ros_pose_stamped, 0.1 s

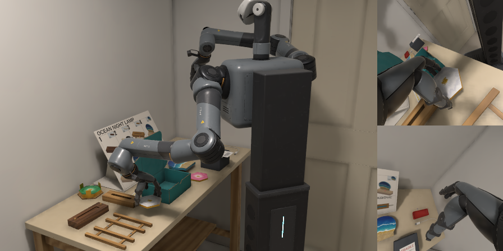R 532 100 432, 0 0 -100, 100 0 0, 96, tips 17 -13 122, 29 106 123, 6 107 125, -13 40 67. L 87 460 59, 4 0 -100, -46 89 -2, 83, tips 16 3 124, 28 -98 124, 6 -95 125, -13 -42 57. Base. Camera -1236 675 762, 92 -27 -29, -29 -96 -2
right_pose: {position: {x: 0.5318, y: 0.1003, z: 0.4324}, orientation: {x: 0.707, y: 0.707, z: 0.000, w: 0.000}}
right_gripper: {position: 0.0960}
right_thumb: {thumb_x: 0.0168, thumb_y: -0.0130, thumb_z: 0.1218}
right_index: {index_x: 0.0291, index_y: 0.1059, index_z: 0.1235}
right_middle: {middle_x: 0.0056, middle_y: 0.1070, middle_z: 0.1246}
right_ring: {ring_x: -0.0131, ring_y: 0.0404, ring_z: 0.0672}
left_pose: {position: {x: 0.0868, y: 0.4601, z: 0.0594}, orientation: {x: -0.239, y: 0.971, z: -0.007, w: 0.020}}
left_gripper: {position: 0.0829}
left_thumb: {thumb_x: 0.0162, thumb_y: 0.0030, thumb_z: 0.1237}
left_index: {index_x: 0.0282, index_y: -0.0976, index_z: 0.1244}
left_middle: {middle_x: 0.0056, middle_y: -0.0952, middle_z: 0.1249}
left_ring: {ring_x: -0.0135, ring_y: -0.0420, ring_z: 0.0572}
base: {forward: 0.0000, left: 0.0000, turn_left: 0.000}

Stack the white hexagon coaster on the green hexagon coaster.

right_pose: {position: {x: 0.5316, y: 0.1003, z: 0.4323}, orientation: {x: 0.707, y: 0.707, z: 0.000, w: 0.000}}
right_thumb: {thumb_x: 0.0168, thumb_y: -0.0127, thumb_z: 0.1219}
right_ring: {ring_x: -0.0135, ring_y: 0.0396, ring_z: 0.0677}
left_pose: {position: {x: 0.0803, y: 0.4578, z: 0.1083}, orientation: {x: -0.260, y: 0.965, z: -0.006, w: 0.020}}
left_gripper: {position: 0.0681}
left_thumb: {thumb_x: 0.0185, thumb_y: -0.0134, thumb_z: 0.1249}
left_index: {index_x: 0.0271, index_y: -0.0847, index_z: 0.1260}
left_middle: {middle_x: 0.0056, middle_y: -0.0936, middle_z: 0.1256}
left_ring: {ring_x: -0.0132, ring_y: -0.0413, ring_z: 0.0575}
base: {forward: 0.0001, left: 0.0000, turn_left: 0.000}
